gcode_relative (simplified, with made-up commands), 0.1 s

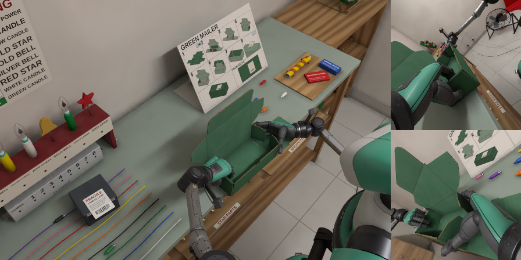R 453 -281 51, 24 97 -8, 97 -24 -2, 96, tips 15 -28 114, 21 123 113, 4 120 116, -13 119 114, -27 111 97. L 501 -63 48, 5 -30 -95, 36 90 -26, 16, tips 16 -31 123, 24 -63 126, 6 -61 125, -10 -44 56, -22 -42 51. Base. Camera 221 587 1142, 33 -55 -76, -86 -51 0

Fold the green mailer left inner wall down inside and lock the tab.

T2 G91 G1 X-0.1 Y-1.1 Z3.3 A0.4 B-0.2 C0.0 S1.2
T2 M100 (thumb) 0.3 -4.3 -1.1
T2 M100 (index) -0.1 1.2 -0.9
T2 M100 (middle) 0.2 1.7 -1.2
